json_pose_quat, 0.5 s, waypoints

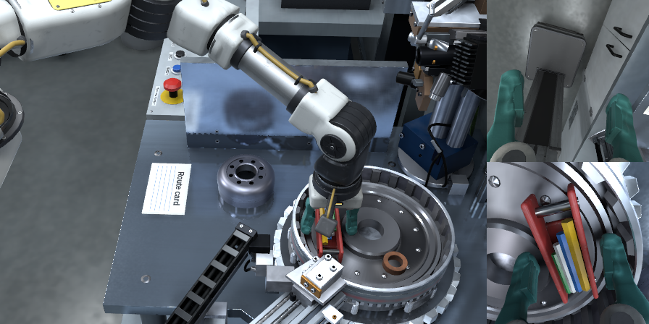R 110 -648 90, 0 0 -100, -2 100 0, 54. L 403 -6 274, 0 0 -100, 0 -100 0, 72. Camera -452 -528 785, 71 2 -71, 3 -100 1
{"right": {"position": [0.110, -0.648, 0.090], "rotation": [0.001, 0.008, -1.000, 0.000], "gripper": 0.054}, "left": {"position": [0.403, -0.006, 0.274], "rotation": [0.001, -1.000, 0.000, 0.001], "gripper": 0.072}}

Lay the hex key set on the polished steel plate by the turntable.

{"right": {"position": [0.110, -0.648, 0.091], "rotation": [0.001, 0.008, -1.000, 0.001], "gripper": 0.020}}
